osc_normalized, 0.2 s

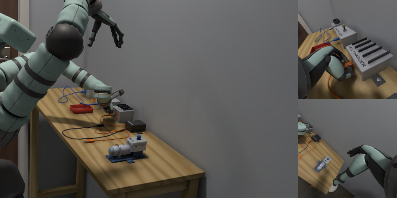R 455 -100 428, 0 0 -100, 100 0 0, 81, tips 13 -10 103, 18 89 104, 3 90 105. L 690 304 24, 51 -2 -86, 0 -100 3, 3, tips 13 -27 90, 15 -48 93, 6 -38 53. Base. Camera -43 -1273 614, 49 83 -27, 87 -48 9

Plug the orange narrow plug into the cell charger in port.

[0.002, 0.001, -0.001, 0.000, 0.000, 0.000, -1.00, 0.000, 0.000, 0.000, 0.000, 0.000, 0.000, 0.000, 0.000, 0.000, 0.000, 0.002, 0.001, 0.000, 0.000, 0.000, 1.00, 0.000, 0.000, 0.000, 0.000, 0.000, 0.000, 0.000, 0.000, 0.000, 0.000, 0.000, 0.000]
